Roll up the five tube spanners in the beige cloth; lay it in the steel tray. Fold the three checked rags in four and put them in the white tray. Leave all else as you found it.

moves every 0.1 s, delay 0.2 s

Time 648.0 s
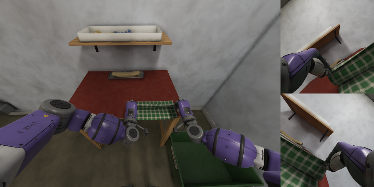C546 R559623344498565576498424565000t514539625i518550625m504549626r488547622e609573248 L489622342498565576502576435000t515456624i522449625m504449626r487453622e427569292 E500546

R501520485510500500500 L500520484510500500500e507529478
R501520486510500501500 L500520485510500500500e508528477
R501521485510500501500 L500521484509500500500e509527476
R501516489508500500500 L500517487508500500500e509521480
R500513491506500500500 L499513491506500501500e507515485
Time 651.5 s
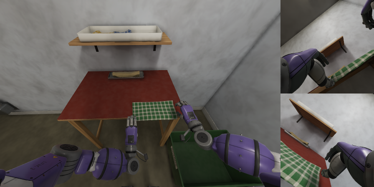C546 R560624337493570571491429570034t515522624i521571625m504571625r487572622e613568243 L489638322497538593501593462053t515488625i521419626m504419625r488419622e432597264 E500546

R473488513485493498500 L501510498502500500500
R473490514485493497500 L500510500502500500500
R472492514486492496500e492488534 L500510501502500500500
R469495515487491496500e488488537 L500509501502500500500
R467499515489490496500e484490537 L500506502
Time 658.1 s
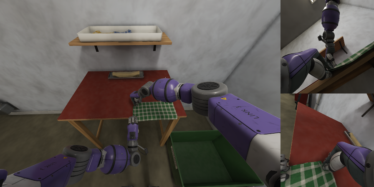C546 R490639360504600497422505562000t515538626i522550625m504549626r487547622e555557301 L491642330498531595501595469003t515464625i523446627m504446626r487447622e441598264 E500546

Lt500492499i499506498m500504498
Lt501487496i499511497m500507497
Lt502480491i498516494m501510495
Lt503472488i497522491m501514494
Lt502472489
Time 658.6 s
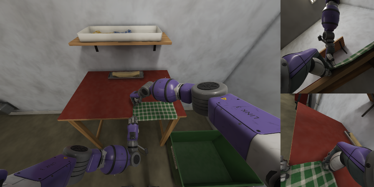C546 R490639360504600497422505562000t516540625i525549625m504549626r487547622e555557301 L491643329498531595501595469001t515460626i522444627m504445628r487453622e441599263 E500546

hold
Li495520492
hold
L501503500
R500499500 L500501501
R500498500 L500500501
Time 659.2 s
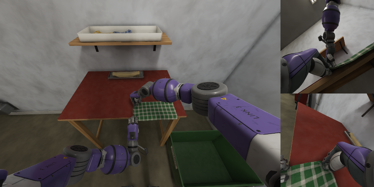C546 R490639360504600497422505562000t516540625i525549625m504549626r487547622e555557301 L491642330497531595501595469000t517459626i524445627m503448627r487453622e441599264 E500546

R500496500 L500498501
R500492501 L499493502499501500500
R499486501501501501500 L497485502498502500500
R499481501501502502500 L496479503498503500500
R498480500501502503500 L496477504499504500500
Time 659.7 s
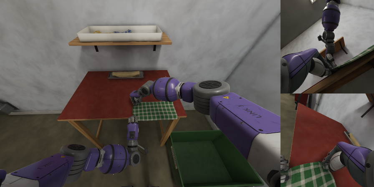C546 R490637360504600497422505562000t516540625i525549625m504549626r487547622e556556301 L490640330498532595501595468000t516459626i524447626m503450626r487453622e439598264 E500546

R499481500502501502500 L496478503499504500500
R499481500502501502500 L496478503499504501500
R498480501502502502500 L495478503498504500500
R498481501501502503500e507487502 L495478504498504500500e480485509
R498484501501501502500 L497483503499503500500
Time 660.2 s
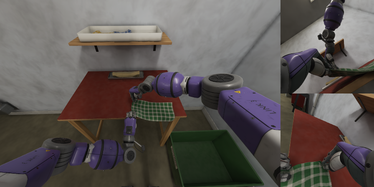C546 R489627360500600501424499565000t516540625i525549625m504549626r487547622e562550302 L489628331504535594498594465000t516459626i524447626m503451626r487453622e427592268 E500546

L499492501
hold
hold
hold
hold
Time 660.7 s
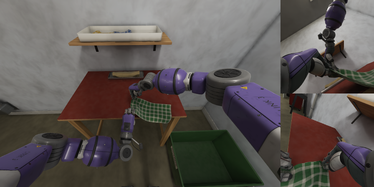C546 R489622360498600502425497566000t516540625i525549625m504549626r487547622e564546303 L488622332508536593497593464000t516459626i524447626m503451626r487453622e420588271 E500546

hold
R500501499
hold
hold
hold
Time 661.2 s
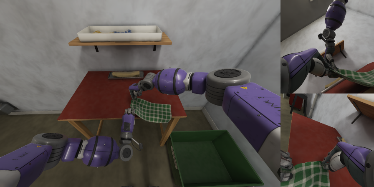C546 R489622360498600502425497566000t516540625i525549625m504549626r487547622e564546303 L488622332508536593497593464000t516459626i524447626m503451626r487453622e421588271 E500546

R500494502500502500500 L498493503500501501500
R500486505501503500500 L496485507501501503500
R500477509501505499500 L494475511502502505500
R500472511501506499500 L493469513502503506500
R499468512501506499500 L492466514502503506500e480476511
R500468511501506499500 L492466514502503507500
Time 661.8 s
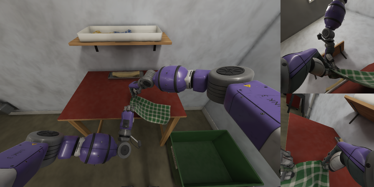C546 R489617362498600503428497569000t516540625i525549625m504549626r487547622e564543303 L486617335508535593493593465000t516459626i524447626m503451626r487453622e417584272 E500546

R501468509501507500500 L493467512503504508500
R502468508502508500500 L493467511504504510500
R504466506502509500500e505478501 L493470508504505511500
R506468502502510500500e507478500 L494473506504505512500
R508467501502511501500e509479498 L494473506504506513500
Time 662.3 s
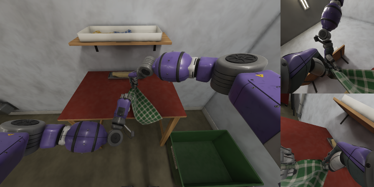C546 R489602367499600505436496576000t516540625i525549625m504549626r487547622e564535304 L483601341509533594479593470000t516459626i524447626m503451626r487453622e406572276 E500546

R508466500502510501500 L495472506504506512500
R509466500502510501500 L494473506505506513500e483472499
R509469499503511501500 L494475505504506513500e485473499
R509468498504511501500 L495475506504505512500
R509467496504511501500 L497476506504505512500
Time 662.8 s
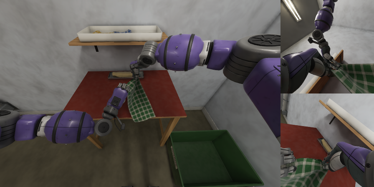C546 R493582368500600509452492587000t516540625i525549625m504549626r487547622e569524303 L480584344511527596454587481000t516459626i524447626m503451626r487453622e397559277 E500546

R510467496505511502500 L498477506505506513500
R510468495505511502500 L498478506504506513500
R510468495505511502500e507481494 L498478506504506513500
R510468495506511501500 L499478506504506512500
R509469496507510501500m501492495 L499479506504506513500
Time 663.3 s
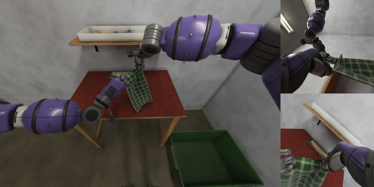C546 R498565367499598518471483594000t516540625i525549625m504549626r487547622e573516300 L478572348515523596434575493000t515459626i524447626m503451626r487453622e390547274 E500546

R508471496507509502500 L499479506504505513500e494479496
R509473496508508503500 L498479506504505513500e495479496
R508473496509508503500 L498478507504506513500e495480496
R507475496510507503500 L499479507504506513500
R507475497510507503500 L499478507504505512500
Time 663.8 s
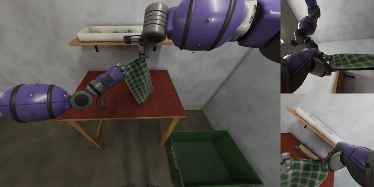C546 R503549365499595530489470595000t516540625i526549625m505549626r487547622e576508297 L478560351520519596418557505000t515459625i524447626m503450626r487453622e387537272 E500546

R508474497510507503500 L500476507504505512500
R508476497510507502500i494488495e502490495 L500478507504505512500
R505485498507504501500 L500487505502503508500
R503494500i495487494
L498501501
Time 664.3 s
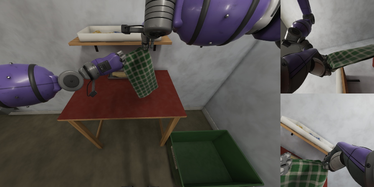C546 R506537363498589545501455589000t517540625i526549625m505549626r487547622e579504295 L478549354525517595410539517000t515459625i524447626m503450627r487453622e385529271 E500546

hold
R501499501i493488495
R502496500501501500500 L499498501501500502500
R504487499505504501500 L500488504502502507500
R506479499509505501500 L502480507503504510500
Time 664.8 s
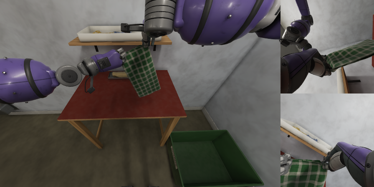C546 R506535363498587549504451587000t518540625i527549625m505549626r487547622e579503295 L479547355526517595408534519000t515458625i524447626m503450627r487453622e385528271 E500546

R506478499510504501500 L503480507503505510500
R506480500509503501500 L503482507503505510500e503512503
R506480501510502501500 L500481509503504511500e503522505
R505477502512501501500 L499478509504504512500e506518508
R505475503512501500500 L500475509503504511500
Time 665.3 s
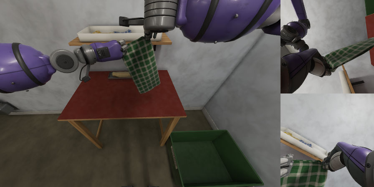C546 R508526363499580560510440579000t517540625i525549625m505548625r487547622e579502294 L480538358530517594406519527000t515458625i524447626m503450627r487453622e386527273 E500546

R506474503512502500500e502493496 L502472508502503509500
R506474503513502500500e502493496 L503468508502502506500
R506475503513501500500e503495496 L504465508
R506474503513501501500e503497497 L504463508
R505475503513501501500e502498498 L505462508
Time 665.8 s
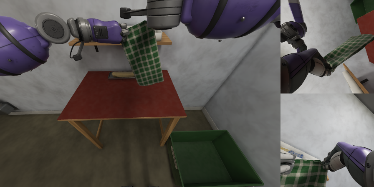C546 R510514364499567574513426566000t517540625i525549625m505548625r487547622e581499292 L482526361534517592406501534000t515458625i524447626m503450627r487453622e390529278 E500546

R504475503512501500500e502498498 L505463508
R504472502512501500500t501526489e500495497 L505461507
R504471502510501501500e499494497 L505462506
R503470502508501501500e500494497 L505461505
R502467502508500501500e499492496 L504460503
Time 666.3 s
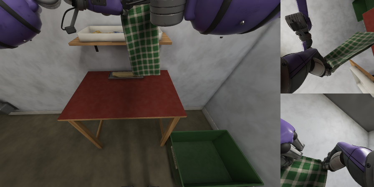C546 R513498366500547588515413546000t517540625i525549625m505548625r487547622e582497290 L485504365534517592406500535000t515458625i524448626m503450627r487453622e396520283 E500546

R502466502508500501500e498491496 L503460502
R502467502507500501500e498491496 L502461502
R501469502507500501500e496493498 L502462503
R502466501507500501500e497491496 L502460502
R502467501507500501500 L502460502
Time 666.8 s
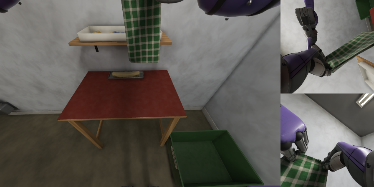C546 R514482367500535594517408534000t517540625i525549625m505548625r487547622e581493288 L486486367534517592406500535000t515459625i524448626m503450626r487453622e403510287 E500546

R502467501507501501500 L503461502
R502467502507501501500 L503461502
R502471502507500501500 L502466502
R501478501505500501500e496494498 L501474502
R501486501503500501500e496494498 L501484501
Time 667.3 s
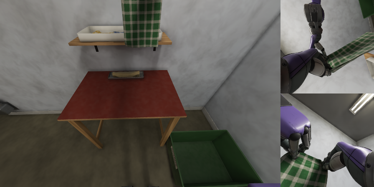C546 R515462368501522598519404521000t517540625i525549625m505548625r487547622e579489287 L488463368534517592406500535000t515459625i524448626m503450626r487453622e413498290 E500546

R500494500 L500493500
hold
hold
hold
E500498
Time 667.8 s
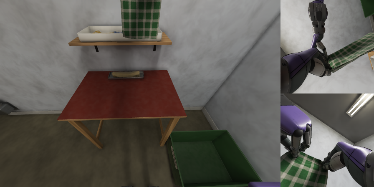C546 R515456369500517598520404517000t517540625i525549625m505548625r487547622e578487287 L488456369534517592406500535000t515459625i524448626m503450626r487453622e418494290 E500546

E500482
E500453
E500423
E500409
E500417
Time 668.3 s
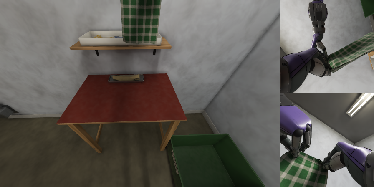C542 R515457368500517598520404517000t517540625i525549625m505548625r487547622e578489286 L488457368534517593406500534000t515459625i524448626m503450626r487453622e418495289 E500542

E500443
hold
hold
hold
hold
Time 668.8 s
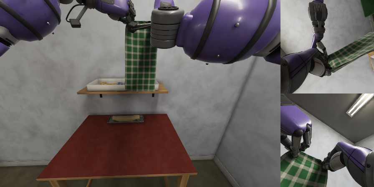C521 R515466365500517598520404517000t517540625i525549625m505548625r487547622e578498283 L488466365534517593406500534000t515459625i524448626m503450626r487453622e418504286 E500521

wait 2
B501500500
B506499500
B516499500
B528498500
B540497500
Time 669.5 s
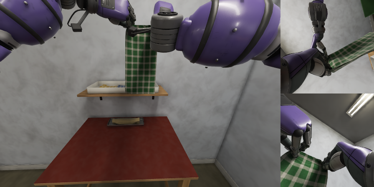C520 R515466365500517599520403517000t517540625i525549625m505548625r487547622e578498284 L488466365534517593406500534000t515459625i524448626m503450626r487453622e418504286 E500520

B550495501
B558495501
B565494501
B567494500
B567494500
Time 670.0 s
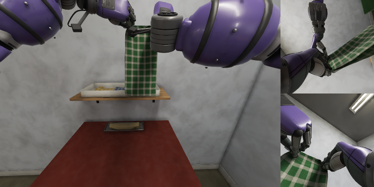C520 R515466365500517599520404517000t517540625i525549625m505548625r487547622e578498283 L488466365534517593406500534000t515459625i524448626m503450626r487453622e418504286 E500520

B568494501
B564494501
B560495501
B552495500
B543496500
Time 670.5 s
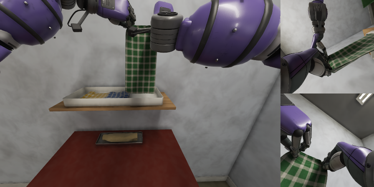C520 R515467365500517598520404517000t517540625i525549625m505548625r487547622e578498283 L488466365534517593406500534000t515459625i524448626m503450626r487453622e418504286 E500520

B533497500
B521498501
B510499500
hold
hold
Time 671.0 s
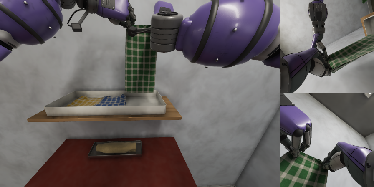C520 R515467365500518598520404517000t517540625i525549625m505548625r487547622e578498282 L488467365534517593406500534000t515459625i524448626m503450626r487453622e418504285 E500520

hold
hold
hold
hold
hold
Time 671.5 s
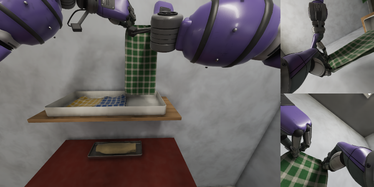C520 R515466365500517599520404517000t517540625i525549625m505548625r487547622e578498283 L488466365534517593406500534000t515459625i524448626m503450626r487453622e418504286 E500520

hold
hold
hold
hold
hold
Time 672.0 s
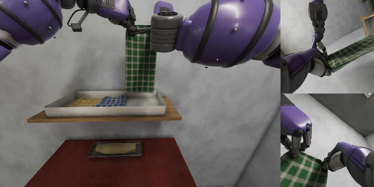C520 R515466365500517598520404517000t517540625i525549625m505548625r487547622e578498283 L488466365534517593406500534000t515459625i524448626m503450626r487453622e418504286 E500520

hold
hold
hold
hold
hold
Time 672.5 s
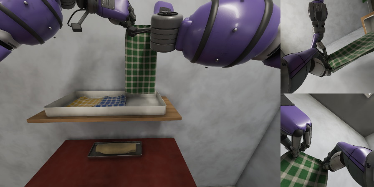C520 R515466365500517598520404517000t517540625i525549625m505548625r487547622e578498283 L488466365534517593406500534000t515459625i524448626m503450626r487453622e418504286 E500520

hold
hold
hold
hold
hold
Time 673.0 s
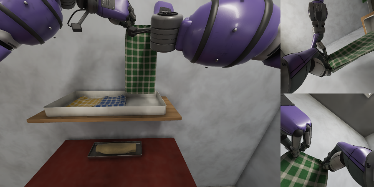C520 R515467365500517598520404517000t517540625i525549625m505548625r487547622e578498283 L488466365534517593406500534000t515459625i524448626m503450626r487453622e418504286 E500520

hold
hold
hold
hold
hold
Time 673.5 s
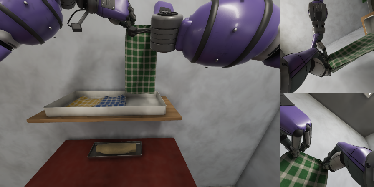C520 R515467365500517598520404517000t517540625i525549625m505548625r487547622e578498283 L488466365534517593406500534000t515459625i524448626m503450626r487453622e418504286 E500520

hold
hold
hold
R501501505 L501501505
R501503510500500499500 L501503511500499500500
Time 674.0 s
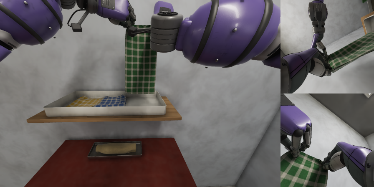C520 R515467365500517598520404517000t517540625i525549625m505548625r487547622e578498283 L488466365534517593406500534000t515459625i524448626m503450626r487453622e418504286 E500520

R502505518500500498500 L502505518500498500500
R503506522500500498500 L503507522500497500500
R503506524500500498500 L504507524500497500500
R503507524500500498500e494505506 L504507524500497500500
R503508523500500498500e494504505 L503507523500497500500
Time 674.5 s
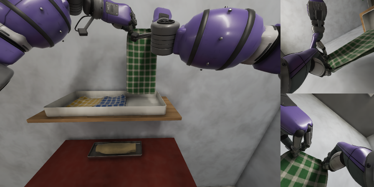C520 R516469373500518598518403517000t517540625i525549625m505548625r487547622e577500285 L489468373531517594405500531000t515459625i524448626m503450626r487453622e422504288 E500520

R502509523e493505506 L502510523500497500500
R501512522499500499500 L502512522500497500500
R500515521498500499500 L501515522500497500500
R500513519498500500500 L500514520501497500500
R501514519498500500500 L500515519500497500500
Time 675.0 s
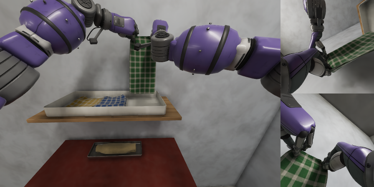C520 R517473384501518598515403518000t517540625i525549625m505548625r487547622e573503288 L490473384527517595404500527000t515459625i524448626m503450626r487453622e431505292 E500520

R500512515498500500500 L501512516500497500500
R500510512 L501509512
L500505506
R500502502
hold
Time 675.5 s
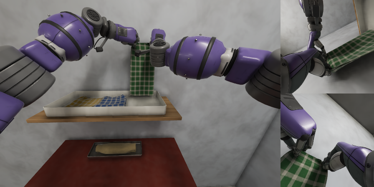C520 R517479392501522598515403521000t517540625i525549625m505548625r487547622e570507292 L490479393523517596403500523000t515459625i524448626m503450626r487453622e437507294 E500520

hold
hold
hold
hold
hold
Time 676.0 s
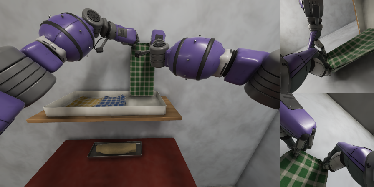C520 R517480393501522598515403521000t517540625i525549625m505548625r487547622e569507292 L490480393523517596403500523000t515459625i524448626m503450626r487453622e437508294 E500520

hold
hold
hold
hold
hold
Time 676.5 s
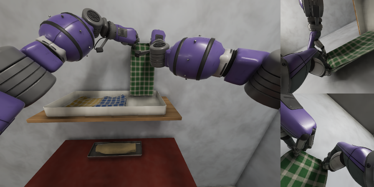C520 R517480393501522598515403521000t517540625i525549625m505548625r487547622e569507292 L490480393523517596403500523000t515459625i524448626m503450626r487453622e437508295 E500520

hold
hold
hold
hold
R500504500499500500500 L500505500
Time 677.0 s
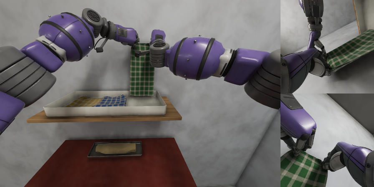C520 R517480393501522598515403521000t517540625i525549625m505548625r487547622e569507292 L490480393523517596403500523000t515459625i524448626m503450626r487453622e437508294 E500520

R500509499498500500500e502499499 L500510500
R500515498496500500500e504500498 L499516499
R500517496496500500500e506501498 L499518495
R501516490496500500500 L499515489499501500500
R501516484496500500500 L499516485498502501500
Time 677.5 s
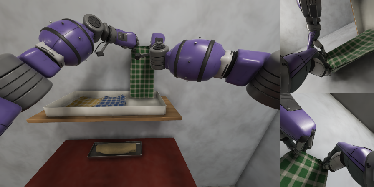C520 R517484392501525597515404525000t517540625i525549625m505548625r487547622e570508292 L490485393522517596403500523000t515459625i524448626m503450626r487453622e434511295 E500520

R500509480497500500500 L500510480499503501500
R500510480496500500500 L500511479
R500511480496500500500 L499512479498502500500
R500510479496500500500 L499510479497502500500
R500509479496500500500e509495493 L499509479497502501500
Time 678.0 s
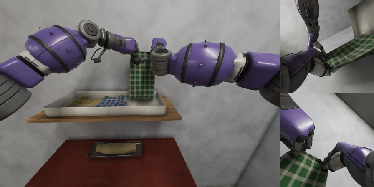C520 R517491384501532595515406531000t517540625i525549625m505548625r487547622e576508290 L490492384525519595403500525000t515459625i524448626m503450626r487453622e421516293 E500520

R500508479496500500500 L500508479498502501500
R500509479496501500500 L500509479498502501500
R500510480495501500500 L500510480497502501500
R500510481495500500500 L499511481
R500511482496500500500e506497495 L499512481497501501500
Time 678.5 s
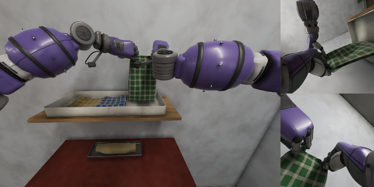C520 R517497373501538592515409537000t517540625i525549625m505548625r487547622e581507287 L490497373528523593404500529000t515459625i524448626m503450626r487453622e411518289 E500520

R500514484496500500500 L500514483497501501500
R500516484495500500500 L500515484497501501500
R500517485494500500500 L500517485496500501500
R500517486495500500500 L500517485496500501500
R500517487495500500500 L500517486496500501500
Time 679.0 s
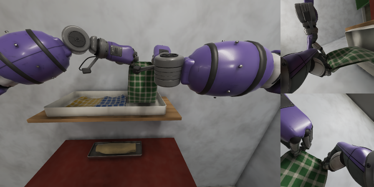C520 R517504363501546589515412545000t517540625i525549625m505548625r487547622e585507285 L490504364529528592405500530000t515459625i524448626m503450626r487453622e404519284 E500520

R500518487494500500500e503500498 L500519487496500501500
R500519488493500500500e502499498 L500519489496500501500
R500520489493500500500 L500520489496500502500
R500520490493500500500 L500520489496500502500
R500518490494501500500 L500519489496500501500
